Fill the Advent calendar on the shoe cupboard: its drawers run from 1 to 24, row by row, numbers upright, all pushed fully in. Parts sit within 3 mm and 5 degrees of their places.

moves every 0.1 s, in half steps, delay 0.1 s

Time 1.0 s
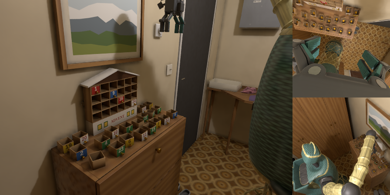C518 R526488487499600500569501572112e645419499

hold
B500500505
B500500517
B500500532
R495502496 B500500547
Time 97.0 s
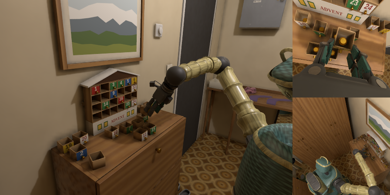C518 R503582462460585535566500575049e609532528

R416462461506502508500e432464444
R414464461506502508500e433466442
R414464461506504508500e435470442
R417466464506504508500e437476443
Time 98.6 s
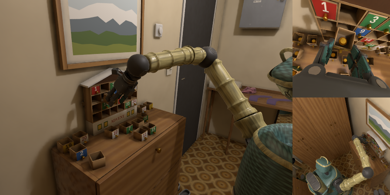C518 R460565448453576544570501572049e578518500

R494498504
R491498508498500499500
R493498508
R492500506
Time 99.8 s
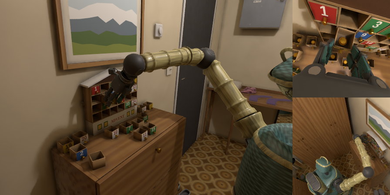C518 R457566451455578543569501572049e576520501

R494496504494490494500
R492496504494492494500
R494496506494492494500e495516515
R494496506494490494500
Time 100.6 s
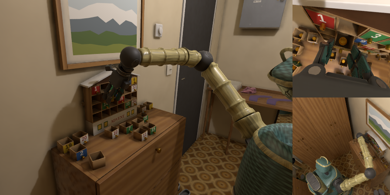C518 R455564454459585531561500580049e575524506

R494496506
R492498506
R490498505
R489500507
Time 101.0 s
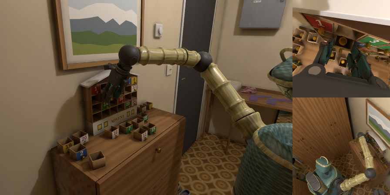C518 R453563456459587529559501581049e575526507

R494500504500500500500
hold
R500498500
hold
R501500498500500500512
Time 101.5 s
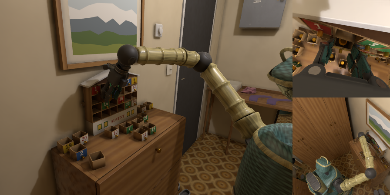C518 R452563457459587529559501581049e574526506

R501500498
hold
hold
hold
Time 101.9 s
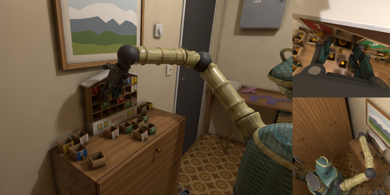C518 R452563457459587529559501581061e574526506

R509502491
R524510478e507500504
R527510477e509500505
R518506485e506498502
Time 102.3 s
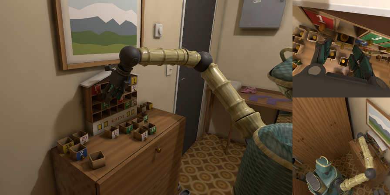C518 R455564454459587529559501581061e575526507

R509502492e503498499
hold
hold
R500500500500500500468
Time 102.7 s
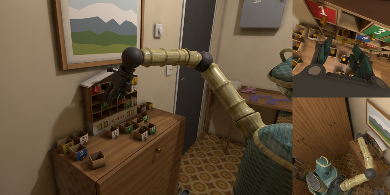C518 R457565453459587529559501581061e576525507

hold
hold
hold
R497500501
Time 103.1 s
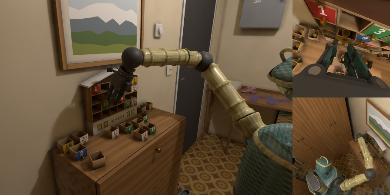C518 R457565453459587529559501581029e576525507

R487500506
R479500514
R473500518
R475500517e487510500
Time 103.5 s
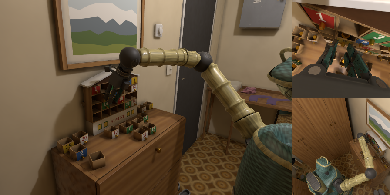C518 R454565455460587529559501581029e575526507

R486500510e491508501
R494500504e496502501
Re499500502
R496500505
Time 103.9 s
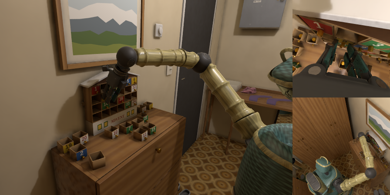C518 R451565457460587529559500581029e573527506

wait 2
R505500497
R518500489
R541504478e521494507
R563512470502502501530e531494515
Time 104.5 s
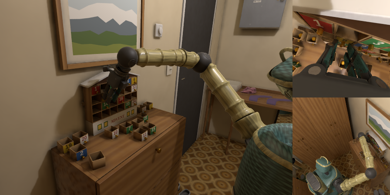C518 R453565456460587529559501581029e574526507

R578526475500504500500e541494522
R588536483500504500500e549498529
R595542487500504500500e553502532
R596544490499504497500e551504532
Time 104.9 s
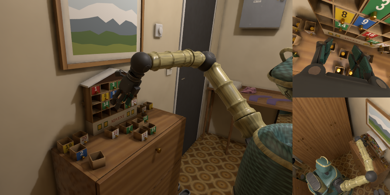C518 R469570451459586531561501579059e583525511

R594544491499504497500e549504529
R594546491499506497500e546506528
R594546491499506497500e544506525
R592546490e543508523
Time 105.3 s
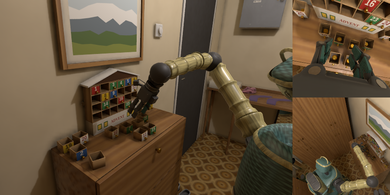C518 R489580449460586532563501577059e594526518

R585540492501504498500e538508519
R574536493501504498500e533506515
R561530493499504497500e525504513
R548524495499504497500e518504510
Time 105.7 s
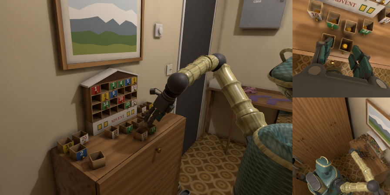C518 R507589447461586533565501576059e603528523

R533516496
R520510498
R509504499
hold
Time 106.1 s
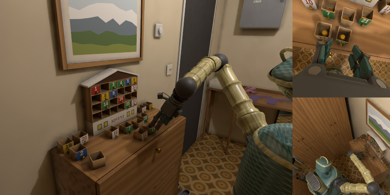C518 R515593447462586533567501575059e606528524

hold
hold
hold
R497512503
R492526506
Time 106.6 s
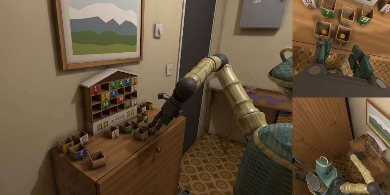C518 R515593447462587533567500575059e606528524

R486540510
R480546515e480522510
R478540516e481524513
R479530518
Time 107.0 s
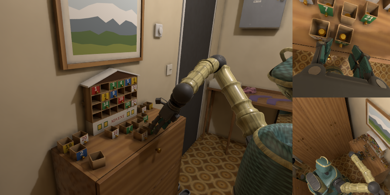C518 R512601449463587533567500575059e603531526

R485514514
R489506507500500500478
R493502502
R496500499
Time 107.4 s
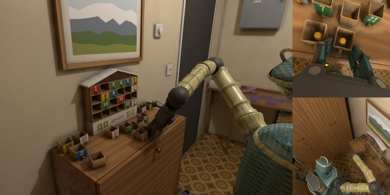C518 R508605452463587533567500574059e601534527

hold
hold
hold
hold
R498490499
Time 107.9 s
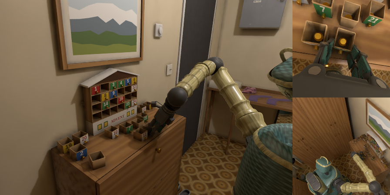C518 R508605452463587533567500574049e601534527

R498476499
R496456499e508490494
R487442500502500501500e507486492
R465434505505502504500e497480484
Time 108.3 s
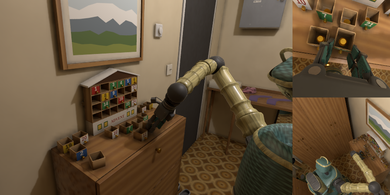C518 R507598452463587533567500575049e602532526

R443432506506502506500e485476474
R426442507508502509500e472476470
R417454510509504511500e462480468
R414462511509504511500e458484469
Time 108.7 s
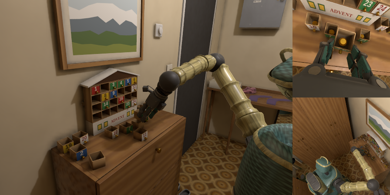C518 R494585454459583537568500573049e599528521

R414466511509502511500e458486469
R422472512508502509500e462490475
R432478513506502508500e468496481
R446484516
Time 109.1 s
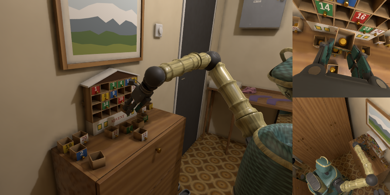C518 R477578456456579543570500572049e590525515

R459490516503500505500
R473496512
R482498509
R492498506502500501500
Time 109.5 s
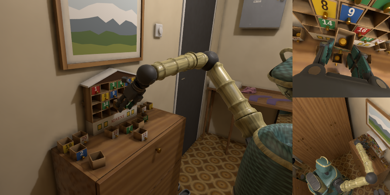C518 R469576459454577544570501572049e586525512

hold
R501500498
hold
hold
hold
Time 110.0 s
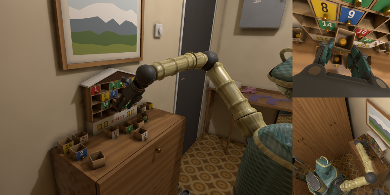C518 R468576460454577544570501571049e586524512

R501500498
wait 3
R497500501
R494500504
R494500506
R494500506
